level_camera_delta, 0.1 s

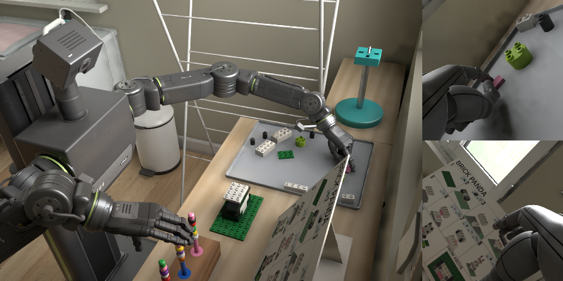R -128 568 461, 34 94 1, 94 -34 3, 81, tips 13 -10 103, 18 89 104, 3 90 105, -11 90 102, -24 88 86. L 329 853 949, 14 98 -16, -61 21 76, 0, tips 28 -65 80, 24 -92 102, 5 -34 53, -8 -31 50, -18 -32 46. Base. Camera 854, -5 61 79, 100 8 0

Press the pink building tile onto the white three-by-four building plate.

R500500500 L500492500500500500500t500500500i500500500m500500500r500500500l500500500 B500500500
